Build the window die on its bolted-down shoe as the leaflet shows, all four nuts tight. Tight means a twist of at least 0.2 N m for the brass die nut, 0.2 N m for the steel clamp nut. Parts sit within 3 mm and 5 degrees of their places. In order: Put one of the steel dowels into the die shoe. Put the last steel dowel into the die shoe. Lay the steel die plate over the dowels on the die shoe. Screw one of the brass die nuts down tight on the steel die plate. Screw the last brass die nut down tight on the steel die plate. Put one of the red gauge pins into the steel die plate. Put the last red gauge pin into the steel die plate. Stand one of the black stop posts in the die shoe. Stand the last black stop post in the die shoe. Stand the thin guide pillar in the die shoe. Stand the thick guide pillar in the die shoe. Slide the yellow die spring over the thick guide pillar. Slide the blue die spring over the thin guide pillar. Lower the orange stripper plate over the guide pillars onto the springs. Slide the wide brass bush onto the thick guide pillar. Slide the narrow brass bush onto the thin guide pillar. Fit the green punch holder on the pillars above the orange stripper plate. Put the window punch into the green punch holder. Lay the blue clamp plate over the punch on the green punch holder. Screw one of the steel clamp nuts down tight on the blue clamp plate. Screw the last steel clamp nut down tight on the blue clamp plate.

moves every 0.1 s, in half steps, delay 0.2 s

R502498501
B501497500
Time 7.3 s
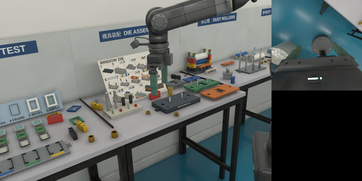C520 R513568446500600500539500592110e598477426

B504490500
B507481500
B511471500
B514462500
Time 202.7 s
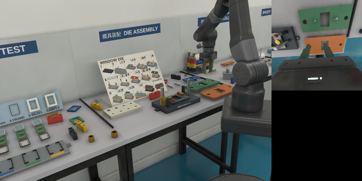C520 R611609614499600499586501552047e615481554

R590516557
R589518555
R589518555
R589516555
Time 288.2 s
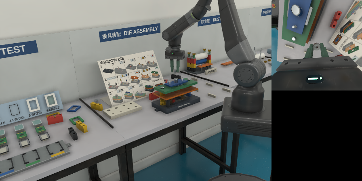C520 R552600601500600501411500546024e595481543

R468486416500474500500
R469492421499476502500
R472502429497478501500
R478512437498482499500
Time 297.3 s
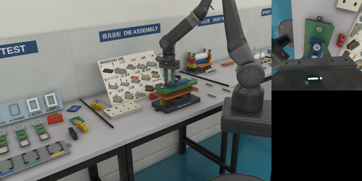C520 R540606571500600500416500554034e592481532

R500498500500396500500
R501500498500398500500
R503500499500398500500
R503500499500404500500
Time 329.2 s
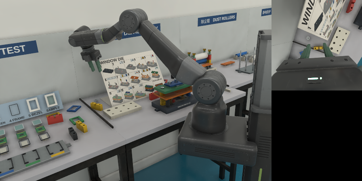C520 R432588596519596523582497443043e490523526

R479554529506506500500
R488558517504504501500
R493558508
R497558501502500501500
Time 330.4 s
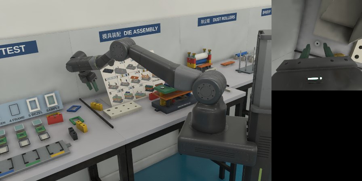C520 R425626606521594527578500437046e480548533

R501530498
R501514498
hold
R503498499
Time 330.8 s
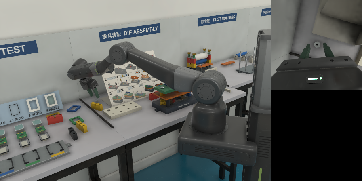C520 R425635606521594527578500437046e479552533

hold
hold
hold
R503512497
R503526497
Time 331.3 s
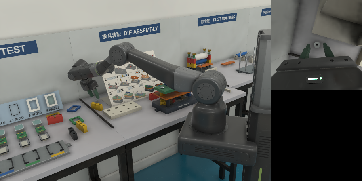C520 R425635606521594527578500437046e479552533

R503530499
R503524499
R503514499
hold
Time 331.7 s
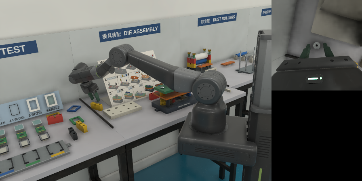C520 R425641606521594527578500437046e478555534

hold
R503498499500500500460
R503498499500500500460
R501498498500500500460
R501498498500500500466
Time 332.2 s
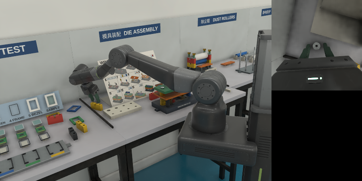C520 R425642606521594526578500437045e478555534

hold
hold
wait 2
R501450496
R502404494500498500500
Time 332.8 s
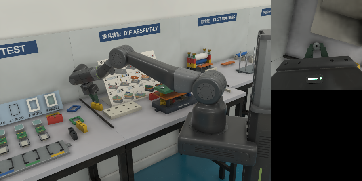C520 R425642606521594526578500437024e478555534

R507384486500494500500
R512392477498492499500
R520396462496486499500
R529408449494480500500
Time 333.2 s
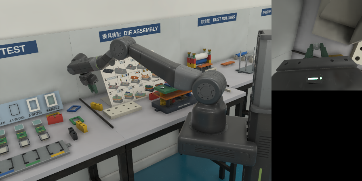C520 R426620604520594527580500440024e482540530

R538422435491472501500
R548438426489468500500
R557456423490466499500
R564472427492464499500
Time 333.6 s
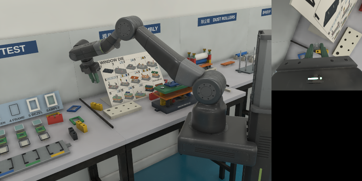C520 R434603591515596525591497458024e493516521

R568482433491464501500
R575488438491464501500
R581492446493464502500
R585494452493464502500
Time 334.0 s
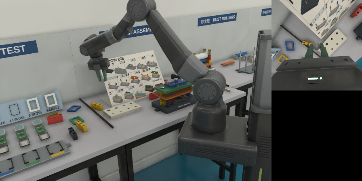C520 R449598576507597522599496485024e508498512

R589494459495464502500
R590494468495464502500
R592492475496464501500
R593492482497462501500
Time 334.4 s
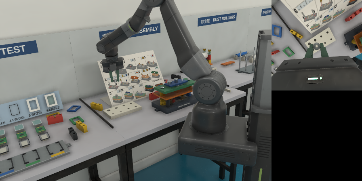C520 R468597567499598519599498513024e524486505

R596492487499462504500
R596492494499464504500
R596494500499464502500
R594494504499462502500
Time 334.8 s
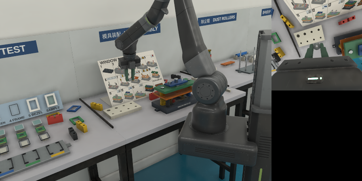C520 R489596564492598516591501541024e540479501

R595494508501462504500
R595492513501462504500
R595492515503462503500
R591494518503464503500
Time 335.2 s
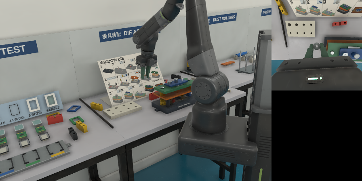C520 R510595566484598513576504565024e553476497

R592494522503464503500
R591494526505462504500
R591494526507462505500
R588496527507462505500
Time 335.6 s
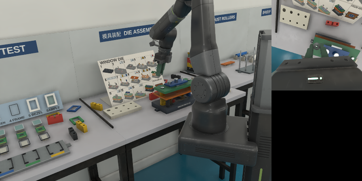C520 R530593571477597510555505584024e560475497

R585500528505464504500
R582504531507466505500
R577512529506468506500
R566518523507472505500
